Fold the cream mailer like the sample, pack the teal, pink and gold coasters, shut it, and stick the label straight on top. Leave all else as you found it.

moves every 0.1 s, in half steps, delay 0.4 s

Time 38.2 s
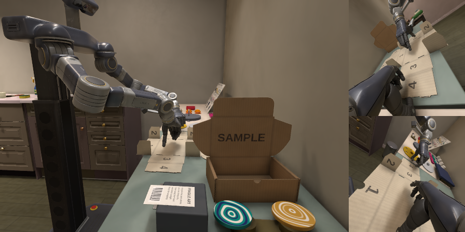C512 R493576479500600499527501596096t515467611i520626612m504602616r487586616l474565603e437509398 L503581543506598480473520594030t516484607i516422607m506456575r490460566l479460559e427517606

R498534500 L500510500
R498538500 L500512500
R500528498e501512508 L498512500
R498522498e504506506 L498510500
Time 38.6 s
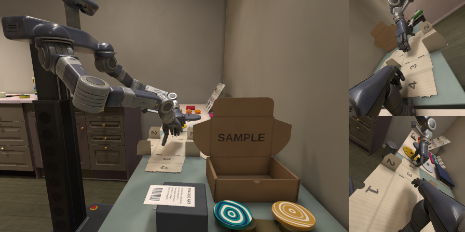C512 R493576479500600499527501596096t515464606i521630607m504629609r487628606l469622587e437509398 L503581543506598480473520594030t516484607i516422607m506456575r490460566l479460559e427517606

R498518498 L498506498
R498516500 L498504494
R498518500 L497504490
R498518500 L497502488
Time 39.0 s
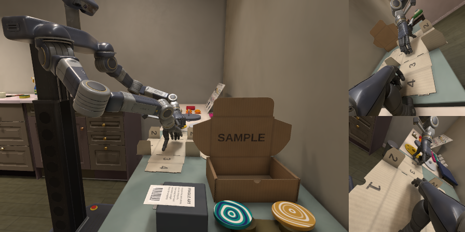C512 R493583479500600499527501596096t515464606i521630607m504630608r487631604l470624585e436513400 L503584543506598480473520594030t516484607i516422607m506456575r490460566l479460559e427518606

R498516498m499498503 L497502486
L499496490498500500500e504496500
Rt500501502 L499486492
Rm499497504 L499474492496500500500
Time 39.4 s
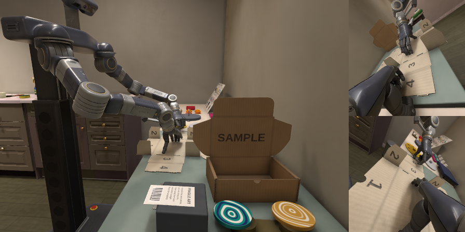C512 R493586479501600501527499596096t515463605i521630607m504632606r487631604l470624585e436515400 L503584543506598481473520594030t516484607i516422607m506456575r490460566l479460559e428519605

R496516498 L497466490494500500500
Rt499502502 L497462484494500500500
Rm499495505 L498464478494500500500t501498499
Ri499500501 L496466470492500497500e502492504
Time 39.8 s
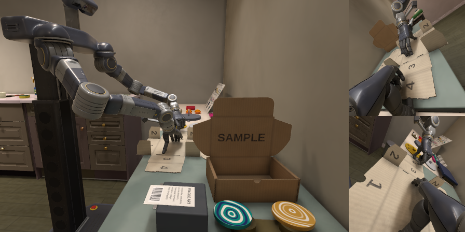C512 R493586479501600501527499596096t515463605i521630607m505632606r487631604l470624585e435515401 L503583541506598480473521594031t515485607i516422607m506456575r490460566l479460559e428518605

Rm499494505 L495470466t501497499e502494504
L495476462494500500500e504500498
Ri500499500m499493505 L495484460492500499500t502497499e504506494
Rt499502503 L497490482492500499500t502497499
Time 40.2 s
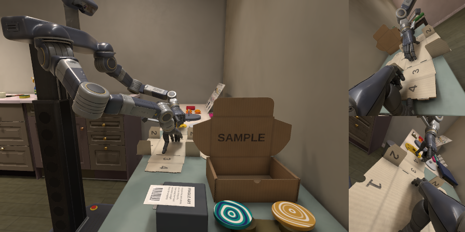C512 R493586479501600501527499596096t516463605i521630607m504633606r487631604l470624585e435515401 L503576540507597477473524593032t515486608i516422607m506456575r490460566l479460559e427516607

Rm499493505 L501494516494500500500t501497499
Rm499492505 L503512540490500497500
Rt499503503 L504532548488500497500t500501500
Rt499503502m499491506 L503548540486500497500t499502501e483536483
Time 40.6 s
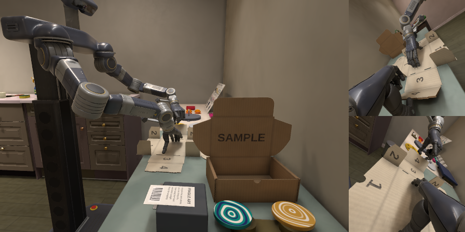C512 R493586480501600501527498596096t515463605i521630607m504633607r487631604l470624585e435515401 L502569534508596473473528592029t516484607i516422607m506456575r490460566l479460559e428515608

Rm499490506 L502554526486500497500e490534479
L499546510490500497500e495528480
Rt499503503 L498530498
Rm499489506 L501514492
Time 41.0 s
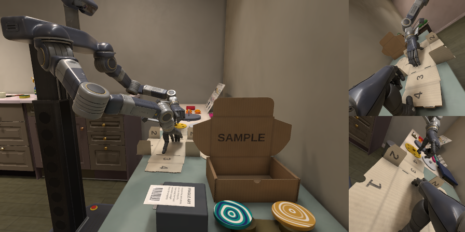C512 R493586479501600501527499596096t515463606i521630607m504633607r487631604l470624585e436515400 L503574541510594466474535590028t517482606i516422607m506456575r490460566l479460559e423521606

L499504488
L497504480504500500500
Rt499504503m500488506 L498502472506500502500
L498496470510500503500
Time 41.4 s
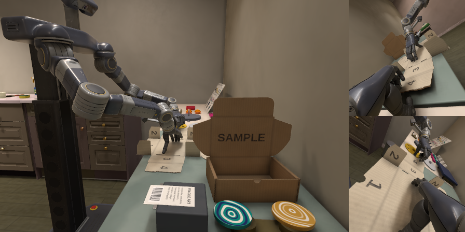C512 R493586480501600501527498596096t515463605i521629607m504632607r487631604l470624585e435515400 L503582543511591460475541588029t516484607i516422607m506456575r490460566l479460559e422525603

L498486474512500503500
Rt499504504m499488507 L497476480
Rm499487507 L495474484500500500500
L497480490e502490506
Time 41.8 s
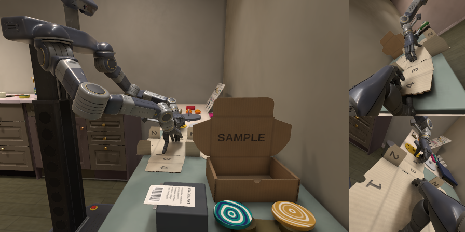C512 R493586480501600501527498596096t515463605i521629607m504632607r487631604l470624585e435515401 L503582540511592463474538589030t515484607i516422607m506456575r490460566l479460559e423525602

hold
Rm499486507
hold
hold
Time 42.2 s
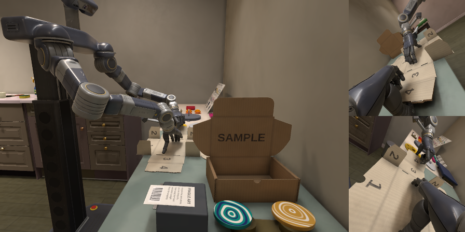C512 R493586480501600501527498596096t515463605i521629607m504632607r487631604l470624585e435515401 L502578535510594468474534590030t516484607i516422607m506456575r490460566l479460559e425522604

Rm500485507
Lt501500499
Rt498505504 L502500498
hold
Rm500484508
L500500500
Lt499501500
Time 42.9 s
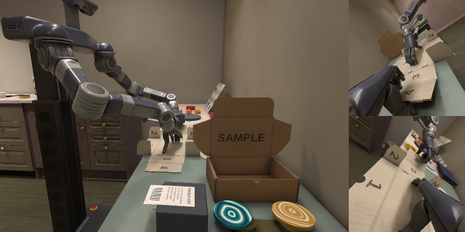C512 R493586480501600501527498596096t515463605i521629607m504632607r487631604l470624585e435515401 L502577535510594467474534590030t516484607i516422607m506456575r490460566l479460559e425521604

L498496496498500500500
L497480484492500497500
Rm500484508 L496464472488500497500
Rt499505504 L495456466490500497500
Rm500483508 L495452462490500497500e502494504
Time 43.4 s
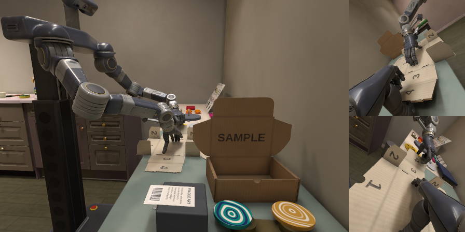C512 R493586480501600502527498596096t515463605i521629607m504631608r487631604l470624585e435515401 L503577535510594467474534590030t516484607i516422607m506456575r490460566l479460559e425521604

L495448460488500497500e504494504
L493450453488500497500e502500498
L494452445486500495500t500499499e505506492
L492458439486500497500r500500501
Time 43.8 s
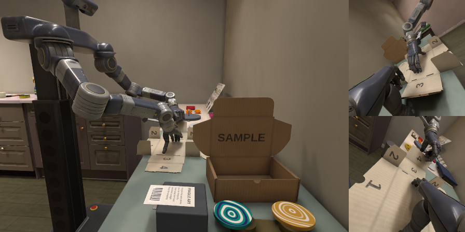C512 R493585480501600502527498596096t515463605i521629607m504631608r487631604l470624585e435515401 L502568528512591460475542587030t516485607i516422607m506456575r490460566l479460559e424522605

L494472443490500497500
L496486450492500497500t501499499
Rm500483507 L496492452492498499500t501498499
L494496447490498499500t501498499m500502498e507514482
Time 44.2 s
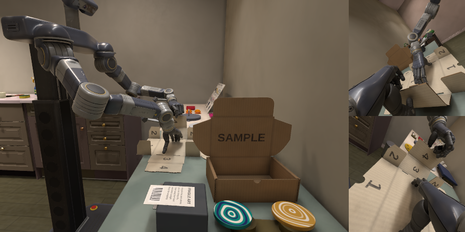C512 R493585480502600502527498596096t515463605i521629607m504631608r487631604l470624585e435515401 L501558518514587452476550583031t515485607i516422607m506456575r490460566l479460559e425522604

L493500435486500495500e508526473
L491504431486500495500
L493506453
Rt500505504
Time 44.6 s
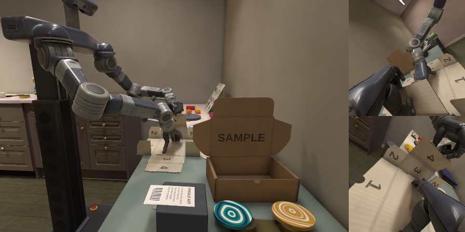C512 R493585480501600502527498596096t515463605i521629607m504631608r487631604l470624585e435515401 L500554508515584447476555580029t516483607i516422607m506456575r490460566l479460559e427524602

L503498518504500500500t500501500m500500501
L505492540506500502500
Rm500486507 L506490549508500503500t500502500
L505494546510500503500e498472526
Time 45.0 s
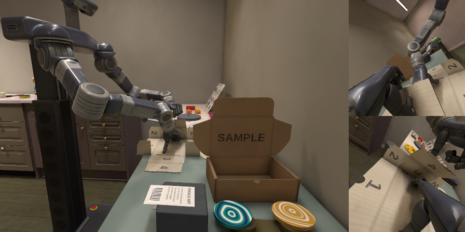C512 R493585480501600502527498596096t515463605i521629607m504629608r487631604l470624585e435515400 L499555496517579441478561576028t516483606i516422607m506457574r490460566l479460559e428529596

L507502547512500503500e500470526
Rm499488507 L506508549514500503500e500472522
L506510551514500505500e499476520
L506512551514500505500m500499500e499476518
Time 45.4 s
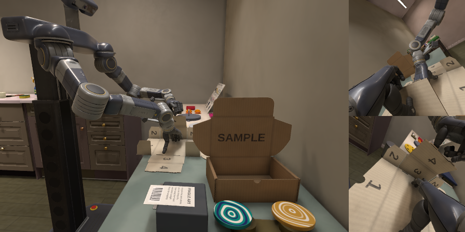C512 R493585480502600502527498596096t515463605i521629607m504628608r487631604l470624585e435515400 L499553504516582445477557579029t516484607i516422607m506457575r490460566l479460559e427526599

Rt500505504m499489507 L506518553514500505500e497480516
L508524557514500503500e497482514
Rm499490507 L508526559514500503500e497484514
Rm499490506 L506514553512500503500
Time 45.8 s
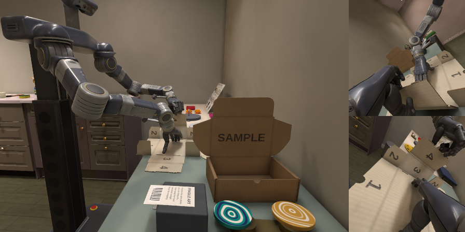C512 R493585480502600502527497596096t515463606i521629607m504628609r487631604l470624585e435515400 L501555517513588455475547585030t516484607i516422607m506457574r490460566l479460559e427519605

L505482540m500500501
Rt501505504m499491506 L504456532502500502500
Rm499491505 L502452528
Rm499492505 L504460528e499474514
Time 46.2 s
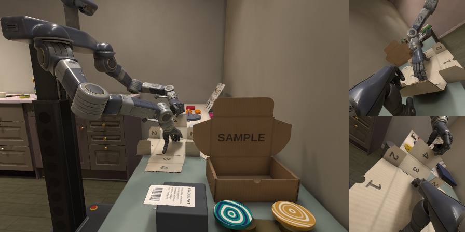C512 R493585480502600502527497596096t515463606i521629607m504629609r487631604l470624585e435515400 L502560530511592463474538589030t516484607i516422607m506456574r490460566l479460559e426515608

L504464530e497476514
L504470528e497482510
Rt500504504m499493505 L501484514
Rm499493504
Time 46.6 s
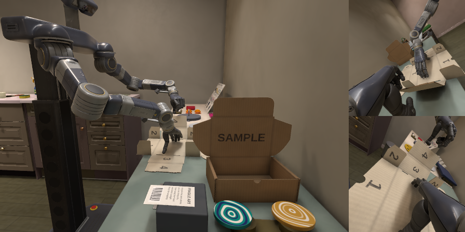C512 R493585480502600502527497596096t515464606i521629607m504629609r487631604l470624585e435515400 L502551536511593464474538589030t516484607i516422607m506456575r490460566l479460559e425512611

L500500498
Rm499494504
Lt500500501i500500501
Lt501503506i499496508
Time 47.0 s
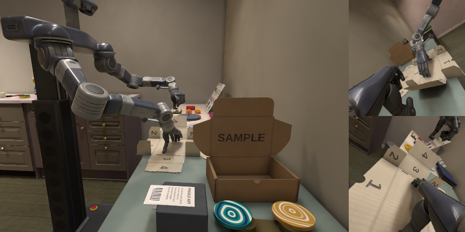C512 R493585480502600502527497596096t515463606i521629607m504629609r487631604l470624585e435515400 L503546540510593464474538589030t516484607i516422607m506456575r490460566l479460559e424508613

Rm498495504 Lt502510513i499487515
Lt501520515i499478515
Rm498495503 Lt497524510i500479508
Lt499518504i501488502
Rm498496503 Lt499509500i501496500
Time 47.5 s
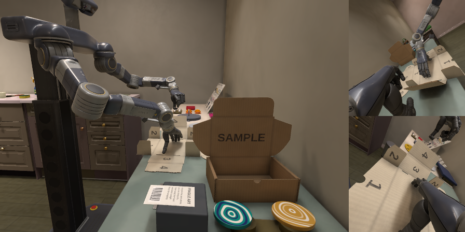C512 R493585480502600502527498596096t515463606i521629607m504629609r487631604l470624585e435515400 L503546540510593464474538589033t517486611i515419612m506456575r490460566l479460559e424508613

hold
Rt500504503 Lt499501500i500499500
L492502495504502498500t499495501i500505501
Rm499497504 L471506480513510493500t499486501i499512501
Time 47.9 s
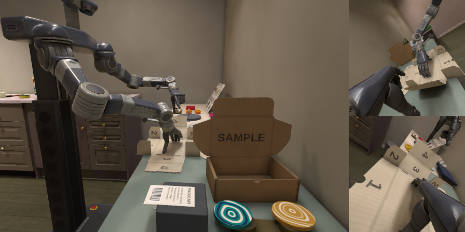C512 R493585480501600502527498596096t515463606i521629607m504629608r487631604l470624585e435515400 L503546540510593464474538589070t516511623i515395624m506456575r490460566l479460559e424508613

L450508466521518490500t500487501i500513501
L441510462525520488500t500490500i500512500e497470514
L441510462525520486500t500492499i500511500e503464512
Rt500504503m498497503 L441512462525520488500t500489500i500512500e509464509
L441512462523520488500t500488500i500512500e516464505
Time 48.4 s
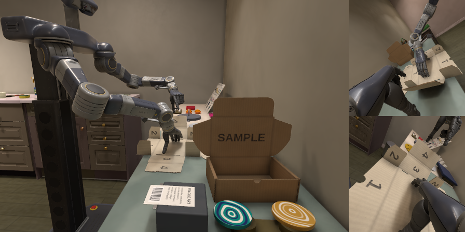C512 R493585480502600502527498596096t515463606i521629607m504629608r487631604l470624585e435515400 L500547539511594467477534591063t515507625i515402625m506456575r490460566l479460559e423507614

L441514460523520488500t500489500i500512500
Rm498498503 L441520458523518490500t500490500i500512500
L441528456517514493500t500491500i500505500
L441536456510508495500t500491500i500505500
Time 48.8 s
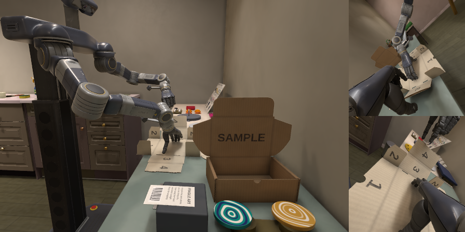C512 R493585479502600502527498596096t515464606i521629607m504630608r487631604l470624585e435515400 L488550531517597484494518598041t515493624i515417625m506456575r490460566l479460559e424500616

L441544454t501496499i501508498m500500499r500500499
L451542458500502500500t500500499i500502500m500501500
Rm498498503 L480524476t500496499i500504499
L505508492t501481495i502516495m500500498r500500498l500500499e510500495
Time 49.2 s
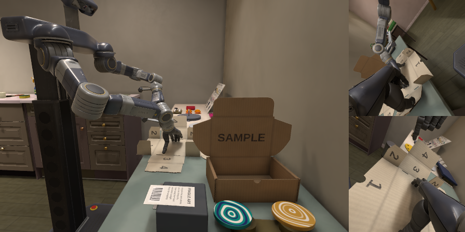C512 R493585479501600502527498596096t515464606i521629607m504630608r487631604l470624585e435515400 L475554522523597496508502600022t515480625i515431626m506456575r490460566l479460559e430494615

Lt500498501i500499501m500499500r500500501l500500501
L504500500t501494499i501506499m500500499r500500499l500501500
Rt501503502m498498503 Lt499508503i498489503m500500501r500500501l500500501
hold
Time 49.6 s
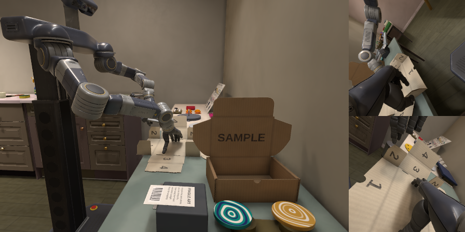C512 R493585479501600502527498596096t515464606i521629607m504630608r487631604l470624585e435515400 L466562514524597498510500599015t515476624i516435625m506457574r490460566l479460559e434497612

Rm499497503 Lm500500501
Rt500502502 Lt500502500
hold
L500506500
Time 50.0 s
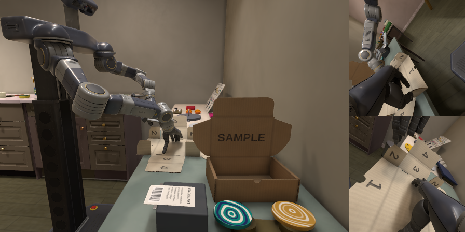C512 R493585479501600501527498596096t515464606i521629607m503631608r487631604l470624585e435515400 L467562514524597498510500599004t516468623i516441624m506457573r490460565l479461559e435497612

L500520500
Rt500502502 L500530500t500495500i500505500
Rm500497503 L500534500t500492499i501509498m500500499r500500499l500500499
L500530500t500499500i500502500m499500500r500499500l501500500
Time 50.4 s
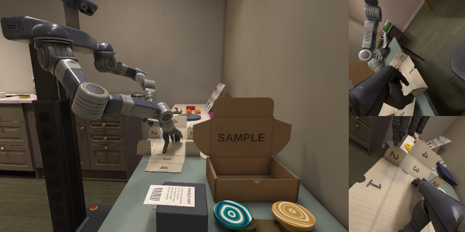C512 R493585479501600502527498596096t515464606i521629607m504631608r487631604l470624585e435515400 L467562514524597498510500599013t515473624i515434626m506456574r490460566l479461560e435497612

Rm500496503 L500516500t500495499i501507498m500500499r500499500
Lt502483494i503518493m500500498r500500498l500500498
Lt500501500i500499500m500500501r500501500l500501500
Rt500502502 Lt501493498i501505498m500500499r500500499l500500499
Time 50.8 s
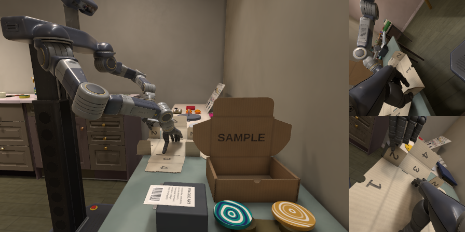C512 R493585480501600502527498596096t515463606i521629607m504631608r487631604l470624585e435515400 L467568514524597498510500599004t515468624i516440625m506456574r490460566l478461559e434500611

Lt501492497i501507497m500500497r500500497l501500497
Lt501490497m500500497r500500497l501500497
L500500500m500500497r500500497l501500497
Lm500500497r500500497l500500498
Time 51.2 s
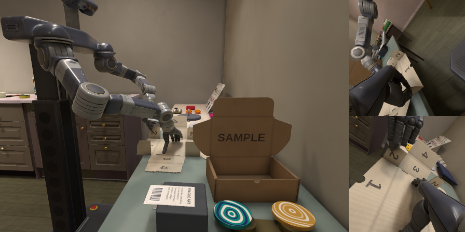C512 R493585480501600502527498596096t515463606i521629607m504631608r487631604l470624585e435515400 L467570514524597498510500599000t515463623i517445623m506456574r490460565l479461559e434501611

Li501508498m500500497l500500498
Lm500500497r500500497l500500498
Lt501491497m500500497r500499497l500499498
Lt501490497i502509497m500500497
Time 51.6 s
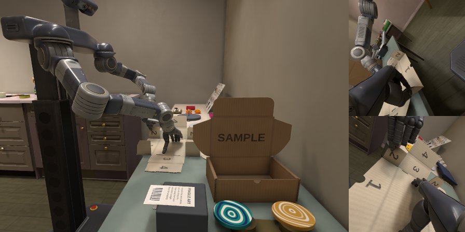C512 R493585480501600502527498596096t515463606i521629607m504631608r487631604l470624585e435515400 L467569514524597498510500599000t516461622i517447623m506456570r490460561l479461555e434501611

L502500500m500500497l500499499
L506496500500500502500m500500497r499499499l500499499
L512492499502500504500
Rm499495504 L522486496501500508500t500489496i501510496m500499499l500499499
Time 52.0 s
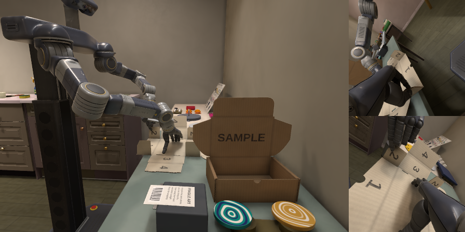C512 R493585480501600501527498596096t515463606i521629607m504631608r487631604l470624585e435515400 L467569514524597498510500599000t516461622i517448623m506456566r490459558l479460552e434501611

L533482494501500510500m500499499r500499499
L542484495501500512500
L549486494501500514500
Rm502495504 L553490492501500514500e536494475
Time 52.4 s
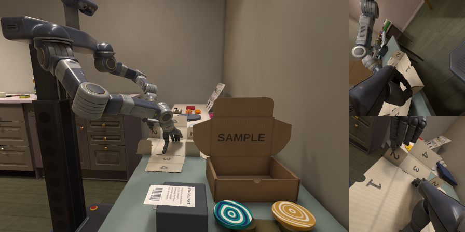C512 R493585480501600501527498596096t515463606i521629607m504631608r487631604l470624585e435515401 L469568514522598498510500599000t516461623i518448624m506456563r490459557l478459552e435500610

L555496492501498512500
Rm503495504 L555504492501498512500
Rm504494504 L551512494501500512500
L546518495501500512500
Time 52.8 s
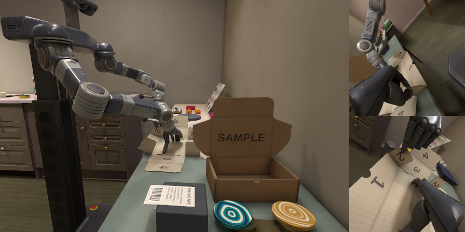C512 R493585480501600501528498596096t515463606i521629607m501631608r487631604l470624585e436515401 L477565513511599499510500599000t516461623i517448624m506455562r490458556l478458551e441499607

Rm504494504 L540524495501500512500
L534528497503500512500
Rm504494504 L528528498503500510500
L522528500e514510477
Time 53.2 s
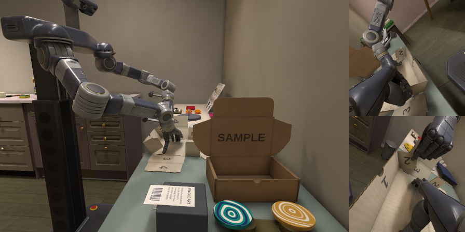C512 R494585480501600501528498596096t515463606i521629607m502631608r487631604l470624585e436515401 L488566511500600500510500599000t516461623i517448624m506455562r490458556l478458551e450501598

L514526499e509508485
Rm504493505 L508518501
L500508500
L490496501
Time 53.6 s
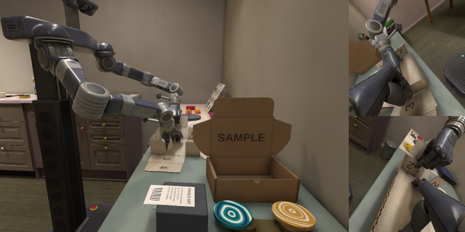C512 R494585480501600501528498596096t515463606i521629607m503631607r487631604l470624585e436515401 L494571510493600501510500599000t516461623i517448624m506455562r490458556l478458551e454503592

Rm504492505 L482486503500500498500t501493498i501507498r500499500
Rm504492505 L472480504498500494500t500498499i500502499r500499500
L467480506499500490500t500501500i500499500r500501500
Rt499502502m504492505 L467484506501500490500t500502500i500498500r500501500
